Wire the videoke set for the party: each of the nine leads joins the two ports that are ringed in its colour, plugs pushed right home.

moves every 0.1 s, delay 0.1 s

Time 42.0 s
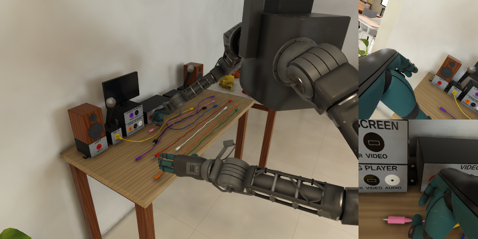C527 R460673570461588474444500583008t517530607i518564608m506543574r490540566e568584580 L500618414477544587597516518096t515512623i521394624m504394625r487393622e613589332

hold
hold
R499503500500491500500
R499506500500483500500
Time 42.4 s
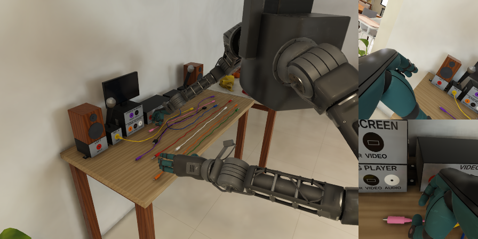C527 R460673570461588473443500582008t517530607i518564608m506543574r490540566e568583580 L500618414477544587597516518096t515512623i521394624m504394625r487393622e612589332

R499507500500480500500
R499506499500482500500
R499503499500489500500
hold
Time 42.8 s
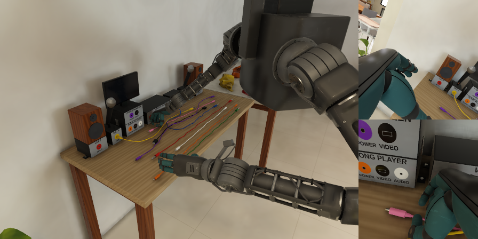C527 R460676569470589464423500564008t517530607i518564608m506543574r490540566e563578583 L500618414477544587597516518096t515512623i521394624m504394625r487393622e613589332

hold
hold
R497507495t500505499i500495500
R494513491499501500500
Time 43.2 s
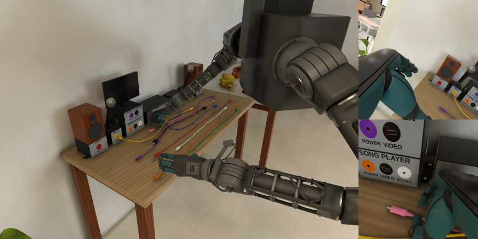C527 R459677569471588464422500563007t517531607i518563608m506543574r490540566e563579583 L500619414477544587597516518096t515512623i521394624m504394625r487393622e612589332

R495514492i501495500
R497511496i501495500e496510494
R499507500i501495500e497504497
Rt500497501i500495501e499502498
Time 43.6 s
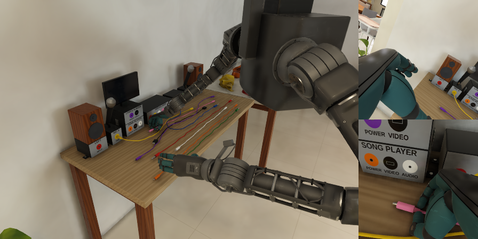C527 R457681567470588463423500564000t518535606i519557607m506543574r490540566e561583580 L500618414477544587597516518096t515512623i521394624m504394625r487393622e612589332

R502504498500500500500t500496501i500496501
Ri500496500
Ri501495500
hold
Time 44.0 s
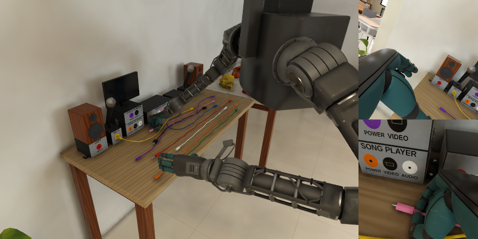C527 R457681567470588464423500564000t518533606i519552607m506543574r490540566e561584580 L500619414477544587597516518096t515512623i521394624m504394625r487393622e612589332

Rt500499500i499500500
Rt500503500i500498499m500500499r500500499
R503503498t500505499i501496498m501500497r500500497
R503500499i501496498
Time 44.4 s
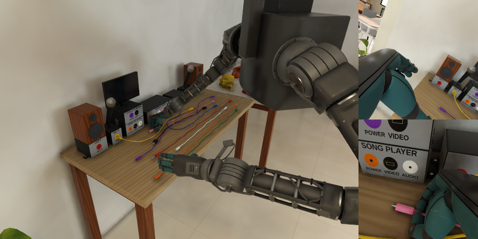C527 R457681566470588463423500564000t518534606i520551607m506543573r490540565e562584580 L500618414477544587597516518096t515512623i521394624m504394625r487393622e612589332

R502495499t500504499m500500497r500500497
R501489499t500505498i500495497m500500497r500500497
R500485500t500503499i500496498m500500497
R499483501i500497498m500500497r500500497
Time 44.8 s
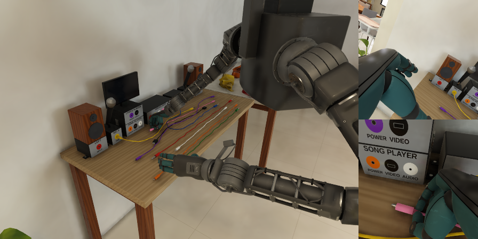C527 R458677566470588464423500564000t518535606i519551608m506543569r490540561e562580582 L500618414477544587597516518096t515512623i521394624m504394625r487393622e612589332

R500485500r500501498
R500490499
Rr500501500
hold
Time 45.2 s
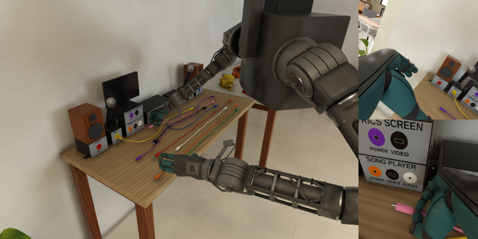C527 R458673566470588463423500564000t518535606i519551608m506543567r490541559e562577584 L500618414477544587597516518096t515512623i521394624m504394625r487393622e612589332

hold
R500489502e497487507
R501479502500501500500
R505480506500507500500
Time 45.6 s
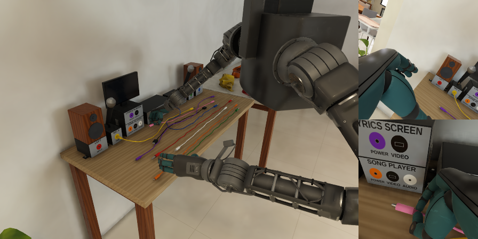C527 R458669567470588464423500564000t518535606i519551608m506543567r490541560e562572586 L500619414477544587597516518096t515512623i521394624m504394625r487393622e612589332

R512487510499515499500
R519494514499522499500
R522496519500526499500e525510492
R524498521500528498500i501496498m500501500e523513490
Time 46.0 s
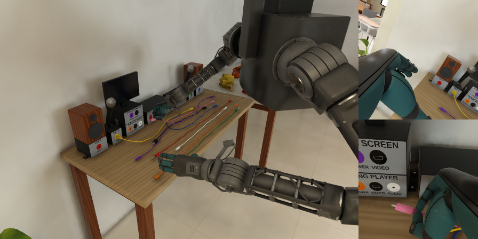C527 R465665573461588473445501584000t518535606i519551608m506543567r490541560e571573585 L500618414477544587597516518096t515512623i521394624m504394625r487393622e612589332

R523498521499529498500t500504498i501495497m500501499r500501499e521514489
R523499521499529499500t500505498m500501498r500501498e518516488
R523498521500528499500i501494497m500500497e515515488
R522497521500528499500t500506497i501494496m500500497r500501498e511516488
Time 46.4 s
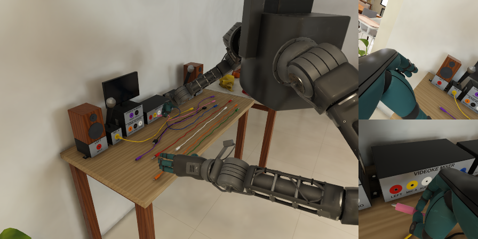C527 R474664583455589490485503599000t518535606i519551608m506545565r490542558e579579581 L500619414477544587597516518096t515512623i521394624m504394625r487393622e612589332

R522498521500529498500t500507497i501493496r500501498e508516488
R522498521500529498500e504516488
R521498521500528499500m500501499e502516488
R519498520500528499500e498516488
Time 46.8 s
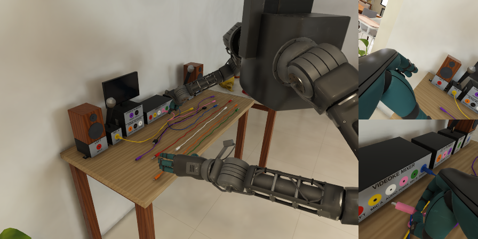C527 R484663593456590508527504596000t518535606i519551608m507545563r490543556e582586576 L500618414477544587597516518096t515512623i521394624m504394625r487393622e613589332

R517499519500527498500t500505498i501495497e494517489
R511503518500522498500t500504499i501496498m500500501r500499501e490515491
R505509518500516499500m500499502r500499502e487513493
R496515517500509500500t500504498m500499503e484510495
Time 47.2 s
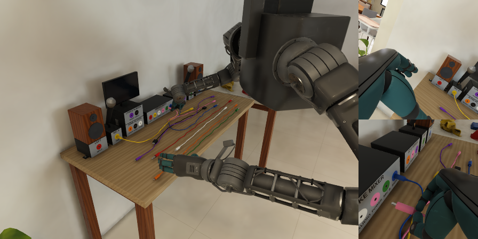C527 R489664601463591521557504582000t518535607i519551608m507545564r490542557e578592572 L500618414477544587597516518096t515512623i521394624m504394625r487393622e612589332

R489519515r500499502e481509497
R486518512m500500502
R488514509t500505498i500495497r500500501
R493508505t500504498
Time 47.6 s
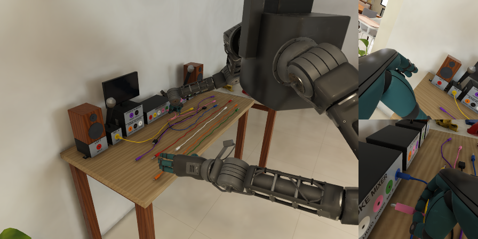C527 R484672607464590522559504581000t518535607i519551609m507544566r490542559e571596570 L500618414477544587597516518096t515512623i521394624m504394625r487393622e612589332

R498503501
hold
hold
R495499503500501499500
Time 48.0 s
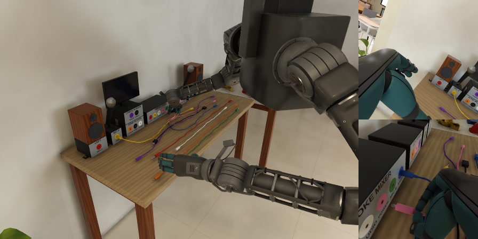C527 R483673607464590522559504581000t517535607i519551609m507544566r490542559e571596570 L500618414477544587597516518096t515512623i521394624m504394625r487393622e612589332

R491498505499502498500
R490498506
R492499505
R496500503
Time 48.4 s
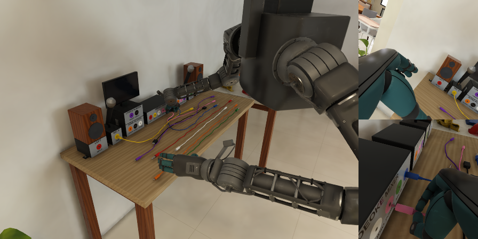C527 R480672609466591522560503580000t517535607i519551609m507544566r490542559e566597570 L500618414477544587597516518096t515512623i521394624m504394625r487393622e612589332

R498500501
hold
R500500501
R499500501i501495497
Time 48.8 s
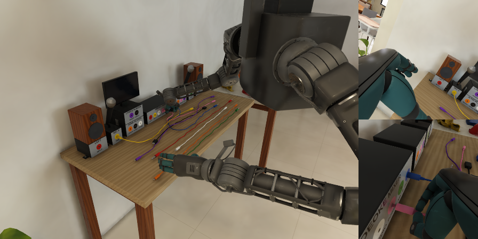C527 R480672609466591522560504580000t517535607i519551609m507544566r490542559e566597570 L500618414477544587597516518096t515512623i521394624m504394625r487393622e612589332

R495498504
R490496507t501505498i501495496m500500499r500500499
R485493510t501506498i501494496m500500498
R482490511t502507497i502493495r500501498
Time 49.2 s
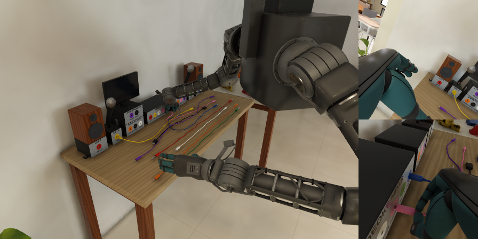C527 R478672611466592522560503580000t516535607i519551608m507544566r490542558e563597570 L501619413477544587597516518096t515512623i521394624m504394625r487393622e612589332

R484491510t502508496i502492495m500500498r500501498
R486492509i502491495
R492496505t501509496i501490494
R499501500t502509496m500501499r500500499e504499501
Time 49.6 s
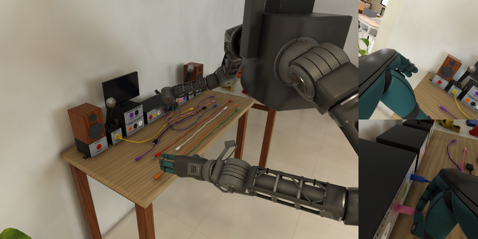C527 R478672611466592522560503580000t516535606i519551608m507544564r490543556e563597570 L501619413477544587597515518096t515512623i521394624m504394625r487393622e612589332

R500502499
hold
hold
Rt501507497i501493495
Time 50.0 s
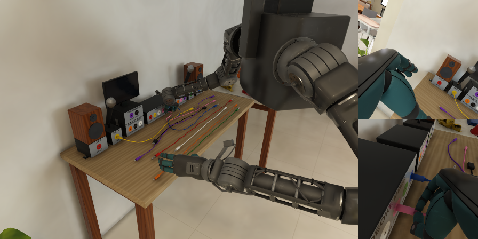C527 R478672611465591522560504580000t517535607i519551609m507545563r490543556e564596570 L500618413477544587597516518096t515512623i521394624m504394625r487393622e612589332

Rt501504498i501494497
Rm500499501r500500501
Ri501495497
R500500500t501503498i500498497m500499503r500499503
R501501499t501499500i499506499m500499507r500499505
Rt501496500i499512499m500499505r500500507
